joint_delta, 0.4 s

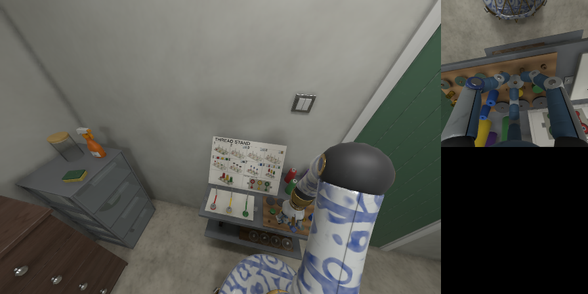R joints -6 28 -13 128 14 25 -72, 412 -30 63, 0 0 -100, 58 82 0, 22, tips 0 -18 146, 18 10 146, -17 9 145. Torso joints 550. Base. Camera 21 176 784, 73 23 -65, 30 -95 0

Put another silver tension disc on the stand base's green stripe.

R344463491504478535667485t500517492i480488488m520492489 B500500500
